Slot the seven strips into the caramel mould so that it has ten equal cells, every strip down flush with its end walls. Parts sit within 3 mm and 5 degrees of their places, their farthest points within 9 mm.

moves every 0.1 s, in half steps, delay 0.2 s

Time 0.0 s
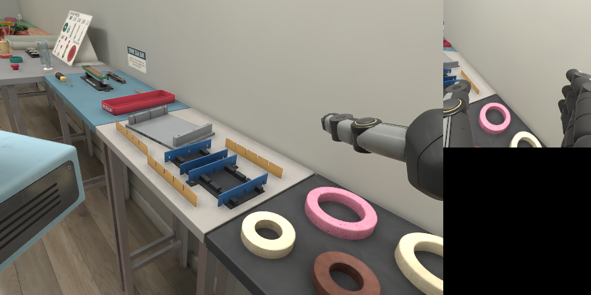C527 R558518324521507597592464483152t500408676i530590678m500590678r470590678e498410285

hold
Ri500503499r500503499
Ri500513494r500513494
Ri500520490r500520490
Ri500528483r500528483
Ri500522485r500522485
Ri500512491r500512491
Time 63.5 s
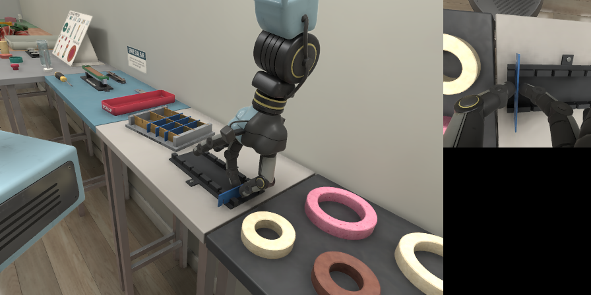C527 R516581372484599503436487576002t500486676i530624657m500512678r470624657e492409331

Rt500499500m500501500
R500496500t500505497i500498502m500492496r500498502
R500484500t500511494i500494505m500482491r500496504
R500468500t500516492i500493506m500476487r500493506
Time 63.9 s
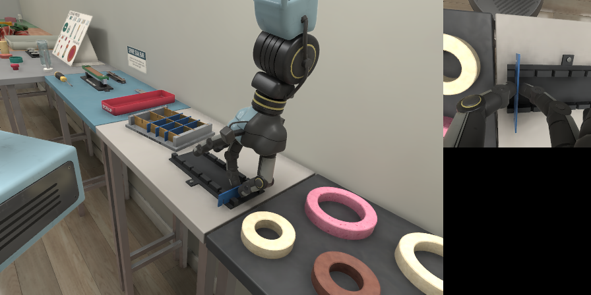C527 R516581372484599503436487576000t500488675i530624658m500510677r470624658e492409331

R497452501t500515493i500492506m500477488r500492506
R492442509i500492506m500478489r500492506
R477446533i500492506r500492506
R460456558500496500500i500492505r500492505
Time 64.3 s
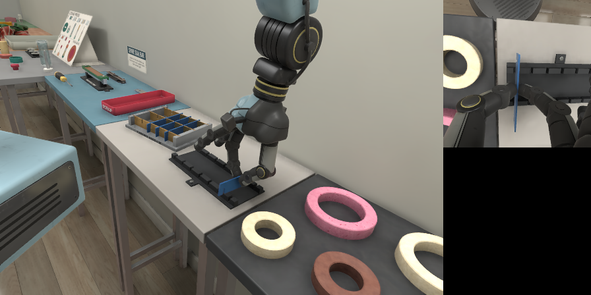C527 R516572373484599503436487576000t500489674i530615664m500509676r470616664e485403328

R444468576i500492505r500492505
R438476586500494500500i500492505r500492505
R436482590500494500500i500492505r500492505
R436486590500494500500i500492504r500492505
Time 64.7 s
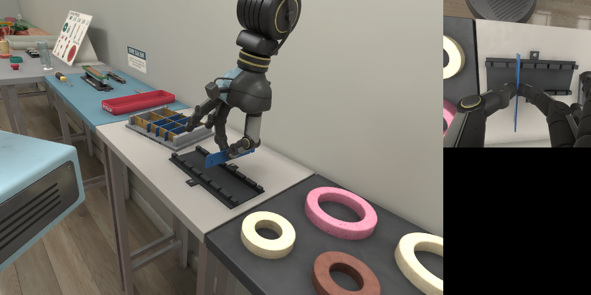C527 R505564387485599503434488574000t500489674i530606671m500509676r470606670e476400333

R433490590502494501500i500493504r500492504
R433492590502494501500i500494503
R435496591502494501500
R435496591502494501500r500498501
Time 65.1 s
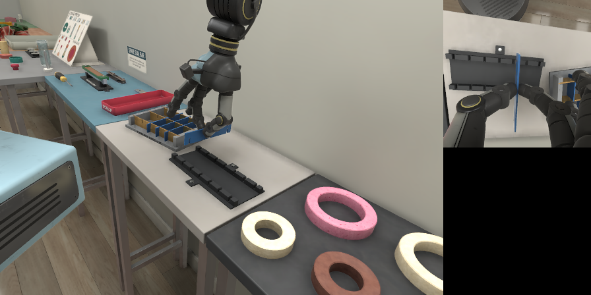C527 R491562406485599502431488571000t500489674i530597675m500509676r470597675e471401342

R434498588502494501500
R434500588500494500500
R435502591500494500500
R435506591503494499500
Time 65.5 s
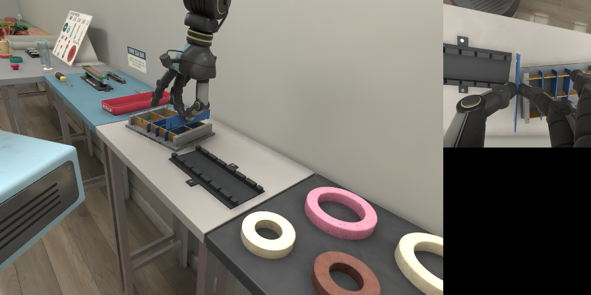C527 R477562425484599501428488568000t500489674i530595676m500509676r470595676e468404352

R436508590503496499500
R436510590502496501500
R436514590502494501500
R439518584503494499500
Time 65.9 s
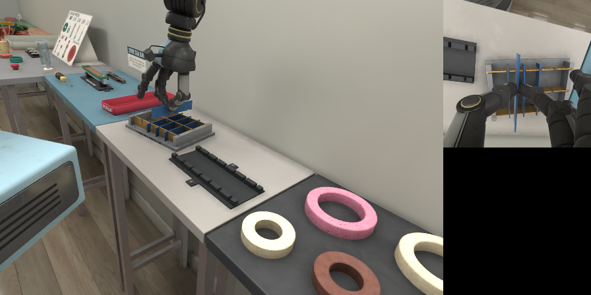C527 R463563444485599501425488565000t500489674i530595676m500509676r470595676e464409365

R450520570503496499500
R460522553503496499500
R477524533
R488522516
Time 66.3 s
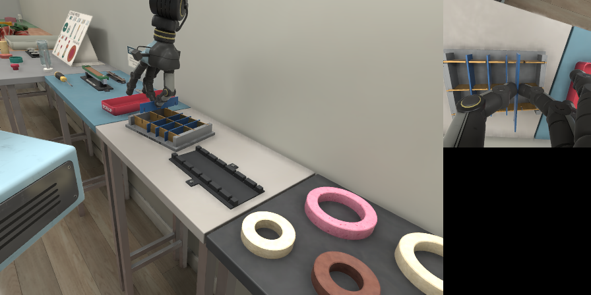C527 R452568459485599501423488563000t500489674i530595676m500509676r470595676e460416377

R497516505
R500510500500500500500
hold
hold
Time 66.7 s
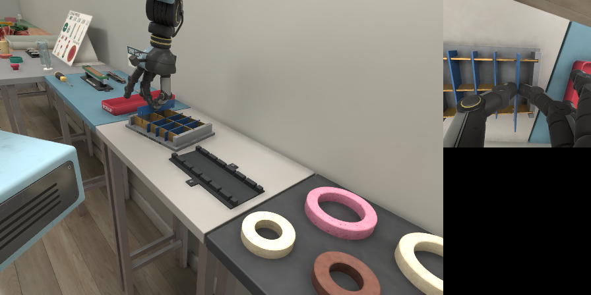C527 R450571461485599501423488562000t500489674i530595676m500509676r470595676e460419380

R501500498
hold
hold
hold
R500502500
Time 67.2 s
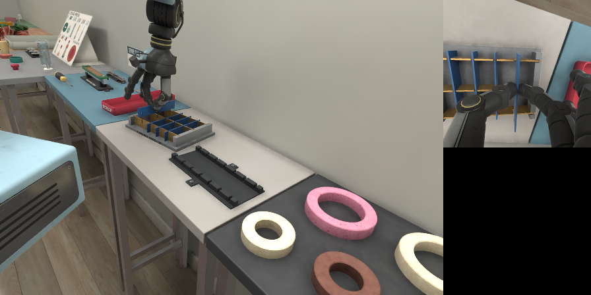C527 R450572461485599501423488562000t500489674i530595676m500509676r470595676e460419380

R502504501
R502508501501498498500
R500510500
R498512499
R500512500
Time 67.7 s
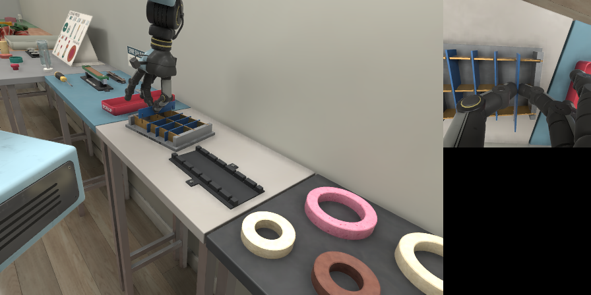C527 R450573461486599501422488561000t500489674i530595676m500509676r470595676e460420381

R500512500
R500510500
R500512500
R501512498
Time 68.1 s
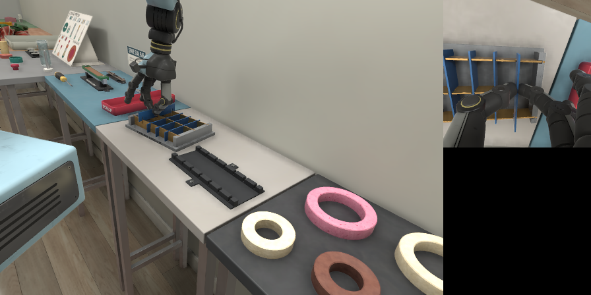C527 R450576461486599501422488561000t500489674i530595676m500509676r470595676e461421382

R501512498
R500510500
R500510500
R500512500
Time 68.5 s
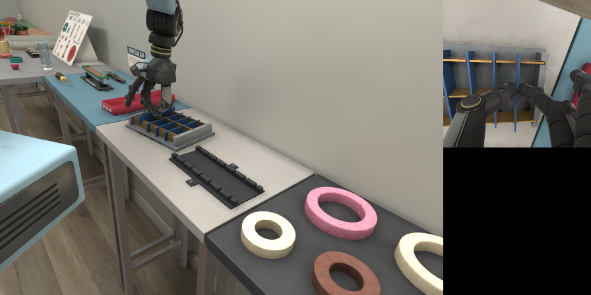C527 R450578461486599501422488561000t500489674i530595676m500509676r470595676e461423383

R500512500
R500510500
hold
hold
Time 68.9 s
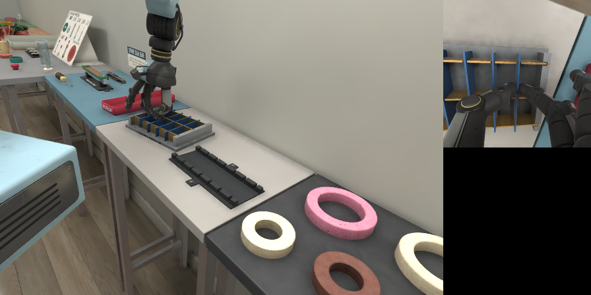C527 R450580461486599501422488561000t500489674i530595676m500509676r470595676e461424385

hold
Rt500508496m500486494
R500498500t500501499m500497499
Rt500499500m500501500
hold
Rt500499500
Rm500500499
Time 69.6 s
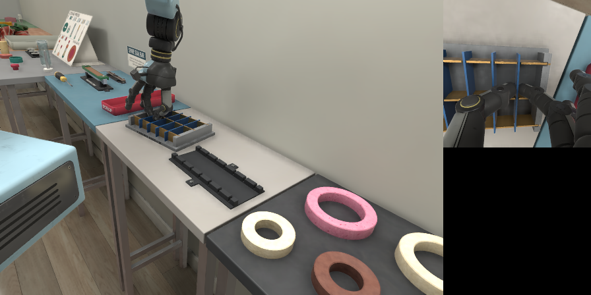C527 R450580461486599501422488561000t500487675i530595676m500511677r470595676e461424385

R500498500t500498500m500502500
R500486500m500502500
R498468499
R490444489503500495500t500498500i500513493m500502500r500513493
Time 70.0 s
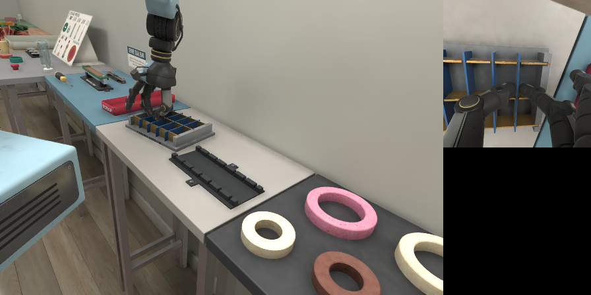C527 R450580461486599501422488561003t500486675i530595676m500512677r470595676e461423384

R479426480506500490500t500497501i500517491m500503501r500519489
R462420470509502482500t500493501i500520487m500506501r500520488
R453424462510502476500t500490501i500515489m500509501r500517488
R452436463510502476500t500488500i500512490m500511500r500512491
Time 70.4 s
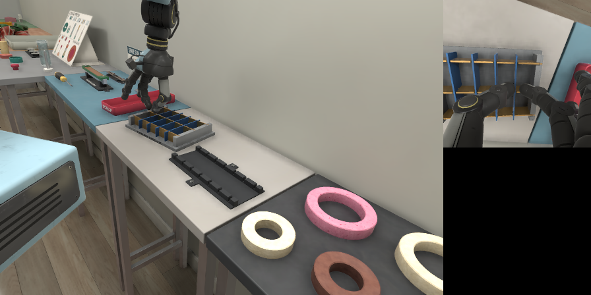C527 R448568459491599505422490561008t500484675i530608670m500515677r470609669e452412375

R461450469510502480500t500487500i500509493m500512500r500508494
R474468477507500485500t500487500m500512500
R482480484504500490500t500487500m500512500r500501499
R487488490501500494500t500488500m500511500r500502498
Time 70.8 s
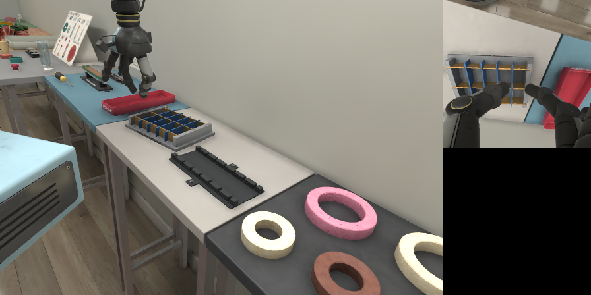C527 R439555452506599512422497562033t500471676i530623658m500527678r470624658e435401363

R494492494500500496500t500492500m500508500
R497496498
hold
hold
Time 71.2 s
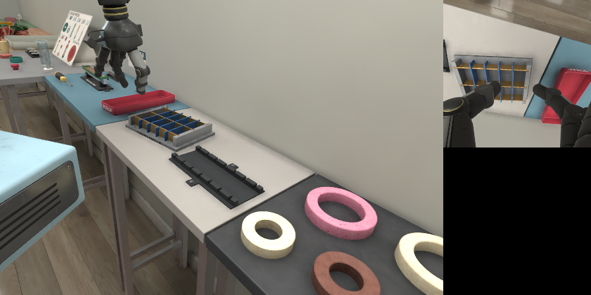C527 R437553450510598514421499562057t500459676i530624657m500539678r470623659e432400361

hold
hold
hold
hold
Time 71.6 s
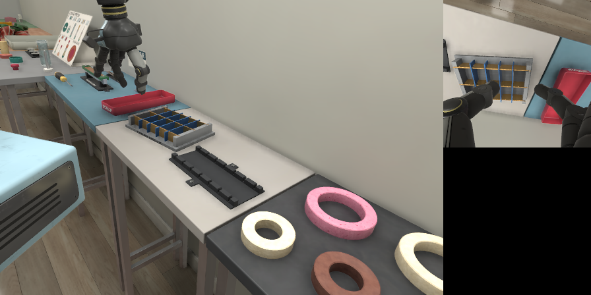C527 R437553450510599514421500562059t500458676i530624657m500540678r470623659e432400361

hold
hold
hold
hold
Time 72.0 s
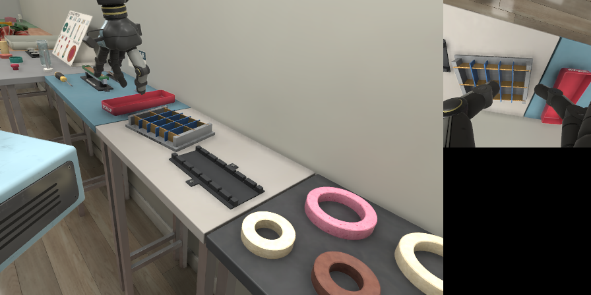C527 R437553450510599514421500562059t500458676i530624657m500540678r470623659e432400361

done
